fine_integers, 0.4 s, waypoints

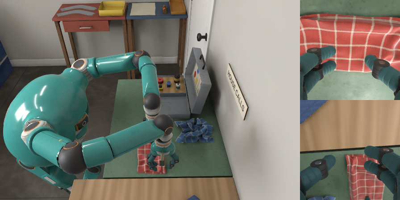R 578 -215 156, 0 -1 -100, -99 -15 0, 40, tips 0 -29 146, 12 28 147, -12 28 146. L 506 -22 87, 0 0 -100, 17 -99 0, 40, tips 0 30 146, 12 -28 147, -12 -28 147. Base. Camera 649 -796 1014, -14 74 -66, 98 17 -2
57792,-21473,15613,23811,-20435,94,3967,0,-2902,14563,1152,2796,14673,-1151,2754,14626,50586,-2151,8685,-31282,-2671,19,4027,0,2977,14603,1151,-2768,14680,-1152,-2752,14690,0,0,0

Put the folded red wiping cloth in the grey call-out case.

57768,-21478,15609,23814,-20429,105,3986,0,-2872,14529,1151,2805,14667,-1151,2771,14616,49439,-2214,2053,-31310,-2669,16,4051,0,3018,14581,1151,-2838,14690,-1151,-2786,14698,4,3,0
